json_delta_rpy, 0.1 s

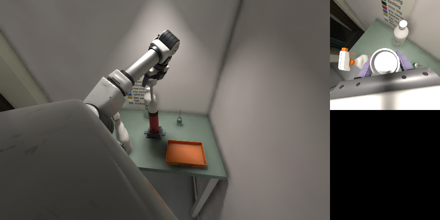R 557 517 1265, -1 59 -81, 100 1 0, 61. Base. Head 46 35. Camera 231 63 1479, 57 59 -57, 72 -69 0

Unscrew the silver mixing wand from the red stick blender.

{"arm": {"position": {"x": -1.1, "y": -0.2, "z": 0.0}, "rotation": {"roll": 0.3, "pitch": -0.2, "yaw": 0.1}, "grip": 0.73}}
